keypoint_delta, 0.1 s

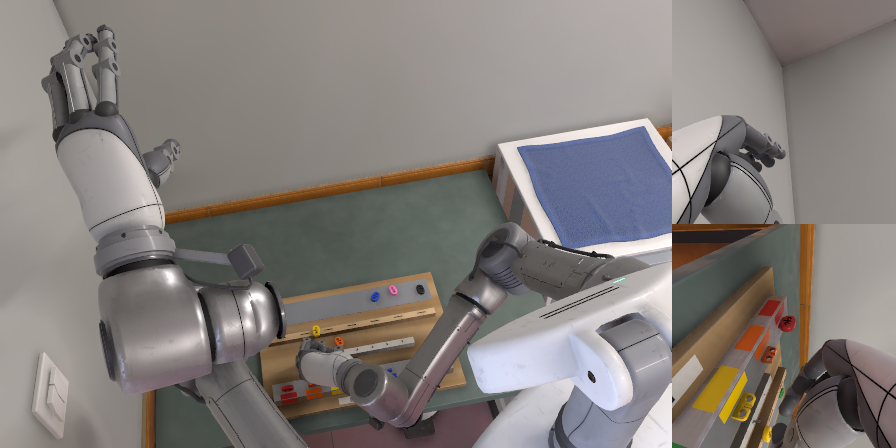R -117 1180 675, 0 57 82, -100 0 0, 1, tips 18 38 122, 19 63 124, 7 47 80, -11 43 71. L -213 383 493, -4 17 98, 37 92 -14, 104, tips 9 10 133, 25 -112 135, 6 -113 135, -11 -113 131. Base. Camera 1235, -6 76 65, 100 8 0

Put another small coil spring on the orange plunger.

R504512500506486509497486509t500500500i500500500m500500500r500500500 L500500500 B500500500
